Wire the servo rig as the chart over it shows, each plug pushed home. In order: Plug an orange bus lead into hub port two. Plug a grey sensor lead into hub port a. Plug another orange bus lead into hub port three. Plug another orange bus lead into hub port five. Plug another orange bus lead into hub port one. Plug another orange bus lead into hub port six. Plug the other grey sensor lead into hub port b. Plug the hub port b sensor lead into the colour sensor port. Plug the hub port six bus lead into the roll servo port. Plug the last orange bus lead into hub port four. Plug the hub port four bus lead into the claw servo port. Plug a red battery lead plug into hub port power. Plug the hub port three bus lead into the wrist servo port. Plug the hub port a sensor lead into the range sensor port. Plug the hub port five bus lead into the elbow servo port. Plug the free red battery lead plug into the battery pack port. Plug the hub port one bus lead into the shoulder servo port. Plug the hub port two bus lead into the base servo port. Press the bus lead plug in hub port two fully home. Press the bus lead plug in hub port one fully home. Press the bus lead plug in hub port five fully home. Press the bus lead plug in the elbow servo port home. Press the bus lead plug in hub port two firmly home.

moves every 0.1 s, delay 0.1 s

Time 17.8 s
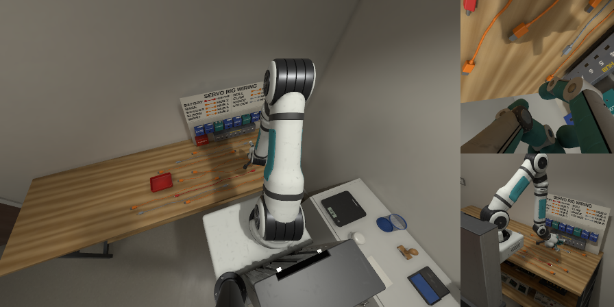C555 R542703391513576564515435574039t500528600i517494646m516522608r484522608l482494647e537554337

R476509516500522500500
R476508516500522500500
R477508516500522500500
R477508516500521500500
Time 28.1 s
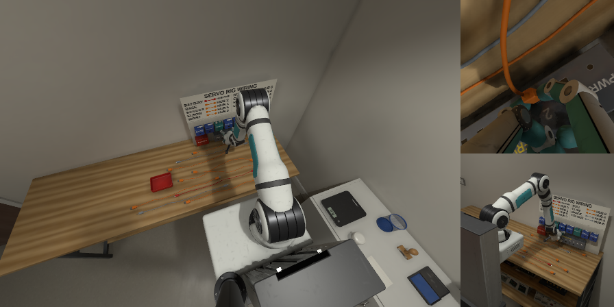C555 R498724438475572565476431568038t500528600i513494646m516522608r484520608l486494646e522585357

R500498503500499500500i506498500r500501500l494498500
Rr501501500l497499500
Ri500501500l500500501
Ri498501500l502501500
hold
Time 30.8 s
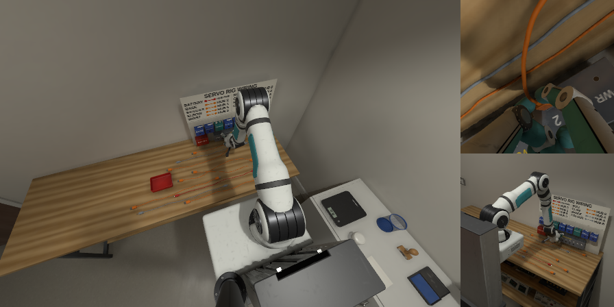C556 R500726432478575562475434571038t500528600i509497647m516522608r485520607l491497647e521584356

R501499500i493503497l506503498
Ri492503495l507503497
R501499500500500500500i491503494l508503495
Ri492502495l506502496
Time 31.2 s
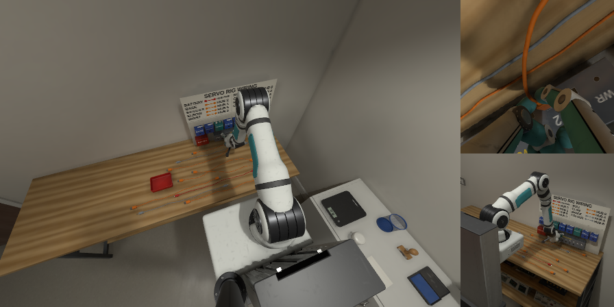C556 R500726432478575562475434571038t500528600i509498648m516522608r485520607l492498648e521584356

R500498502
R499498503
R499498505500500500500
R498497507
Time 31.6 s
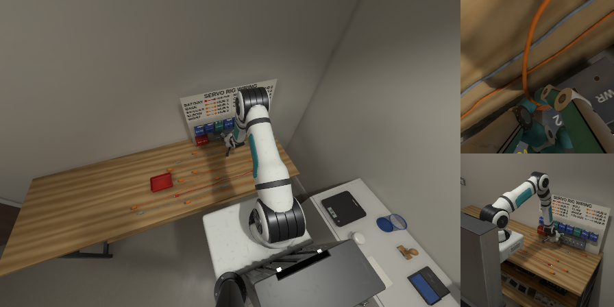C556 R500726433479576562475434571038t500528600i508498647m516522608r485520607l491498648e521584356

R497497508
R497496510
R497497511i499504499l502503498
R496497511i499507498l503506497
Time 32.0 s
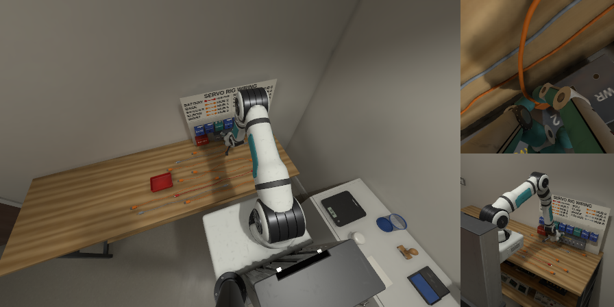C555 R499725435479576561475435572038t500528600i508495647m516522608r485520607l491495648e521584356

R497497509i498510497l503509496
R497497509i496511496l504512495
Ri494512495l506512495
R498497509i493512495
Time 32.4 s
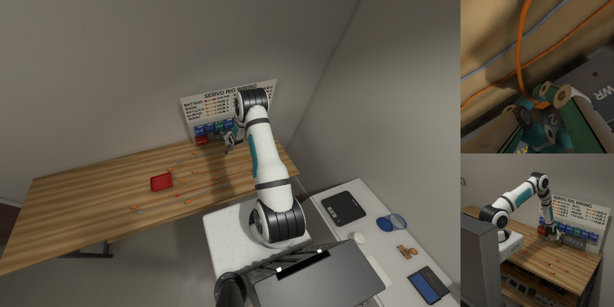C555 R499725436479577561475436572038t500528600i508494647m516522608r485520607l491494647e521585357

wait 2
R498497508
R499497506
R500497503
R500498501
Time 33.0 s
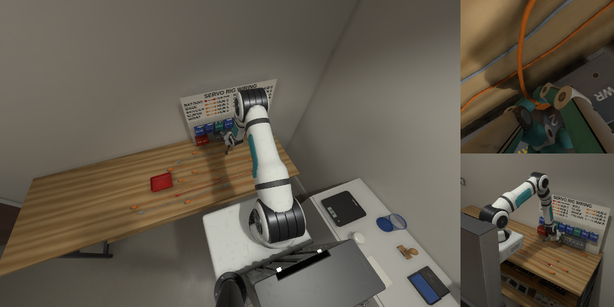C555 R499725436479577561475436572038t500528600i508496647m516522608r485520607l491496647e521585357

R501498500
R501497500
Ri499498500l502498500
R500496501i498496500l503495500
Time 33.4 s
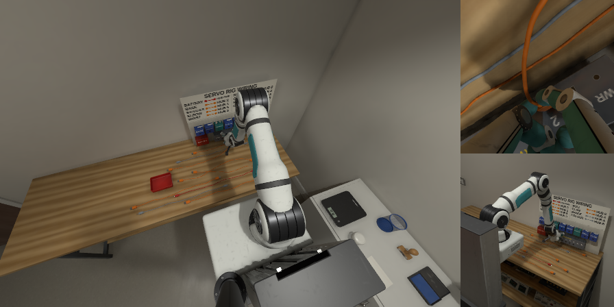C556 R500726434479576561475435572038t500528600i509500647m516522608r485520607l491500646e521584356

Ri497495499l504494500
Ri496498498l505496499
Ri503496500l498495500
R501500499i505497501l495496501
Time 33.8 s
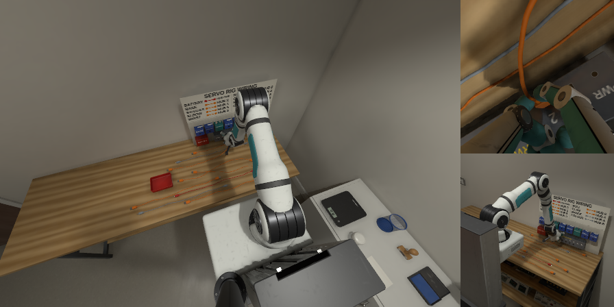C556 R499725435479576562475434571038t500528600i509494648m516522608r485520607l492493648e521584356

Ri506498501l494499501
Ri505501500l493502501
Ri502503499l496503500
Rl498503499
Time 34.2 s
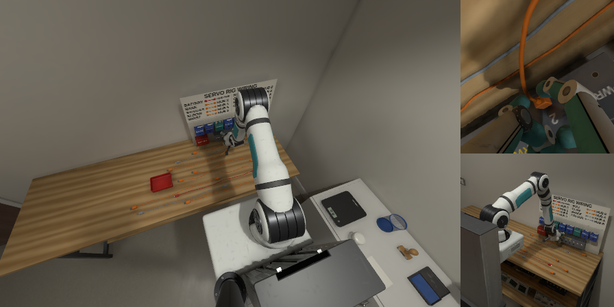C556 R499725435479576562475434571038t500528600i515493648m516522608r485520607l485492649e521584356

Ri500502499l500502498
hold
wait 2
R502495496
R503491493
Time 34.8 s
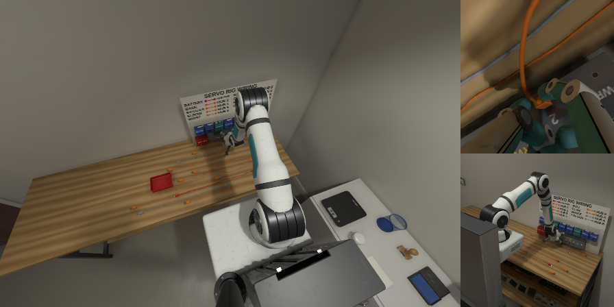C556 R500725434479576562475435571038t500528600i515495647m516522608r485520607l485495647e521584356

R505485489500501500500
R508481486500503500500
R511479486500509500500
R514481489500514500500
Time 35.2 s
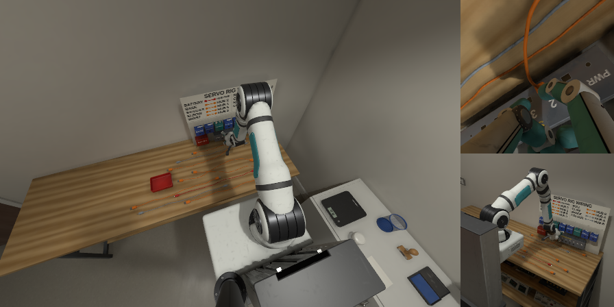C556 R502719430481576563478435572038t500528600i515495647m516522608r485520607l485495647e522578353

R515488494500519500500
R516495499500523500500
R516499502500525500500
R516500504500525499500
